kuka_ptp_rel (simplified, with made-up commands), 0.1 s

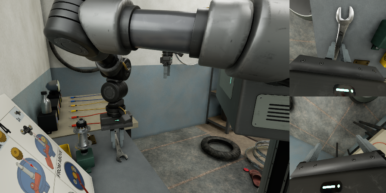R joints -19 125 14 117 -67 26 133, 396 -495 1008, 0 0 -100, 0 100 0, 110. L joints 99 5 -117 98 -63 6 127, 486 56 812, 0 0 -100, 82 57 0, 17. Torso joints 666. Camera 231 547 1146, 28 -92 -26, -96 -29 1

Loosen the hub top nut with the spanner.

R: PTP_REL {A1 0.06, A2 -0.04, A3 -0.03, A4 0.04, A5 -0.02, A6 -0.02, A7 0.00}
L: PTP_REL {A1 0.46, A2 0.09, A3 0.32, A4 0.30, A5 -0.29, A6 0.36, A7 0.20}
L: GRIP(0.0)
